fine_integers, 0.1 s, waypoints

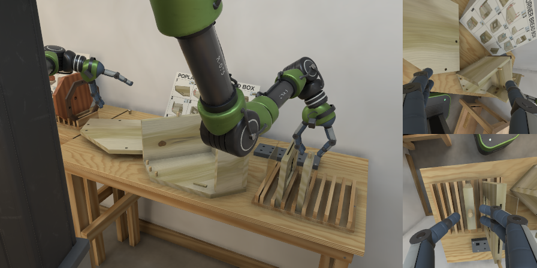R 520 -529 197, 0 2 -100, 26 97 2, 34, tips 0 -26 145, 12 25 146, -12 25 146. L 708 173 260, 26 -57 -78, 5 -80 60, 126, tips 0 75 145, 12 -74 147, -12 -74 147. Base. Camera -421 -355 654, 90 15 -42, 18 -98 2
52048,-52909,19696,4140,31132,316,3412,0,-2608,14491,1151,2503,14643,-1152,2525,14639,70842,17300,26020,24824,1707,3063,12610,0,7518,14543,1151,-7408,14654,-1151,-7408,14654,0,0,0

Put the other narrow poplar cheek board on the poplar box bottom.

52133,-52810,15473,4270,31017,308,3452,0,-2678,14483,1151,2512,14637,-1151,2535,14633,70821,17309,25998,24811,1711,3057,12610,0,7519,14542,1151,-7410,14652,-1151,-7410,14652,30,2,1
